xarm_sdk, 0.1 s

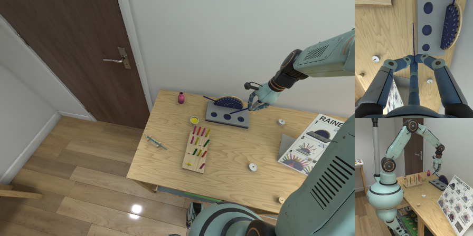R 504 -34 227, 4 15 -99, 85 -53 -4, 1, tips 0 -7 147, 8 5 147, -8 5 147. Base. Head 12 57. Camera 37 225 756, 53 11 -84, 21 -98 0
arm.set_servo_cartesian([503.7, -33.6, 226.8, -177.5, -8.6, 57.8])
arm.set_gripper_position(7)
arm.move_thumb(0.0, -7.0, 147.4)
arm.move_index(8.5, 4.8, 146.9)
arm.move_middle(-7.6, 4.6, 146.9)
base.move(0.0, 0.0, 0.0)
head.move(12.1, 57.0)

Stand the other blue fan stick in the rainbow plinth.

arm.set_servo_cartesian([536.6, -75.4, 188.4, -174.7, -14.2, 57.5])
arm.set_gripper_position(0)
arm.move_thumb(0.0, -3.6, 145.8)
arm.move_index(5.2, 1.3, 144.9)
arm.move_middle(-4.2, 2.0, 145.0)
base.move(0.0, 0.1, 0.0)
head.move(12.0, 56.9)
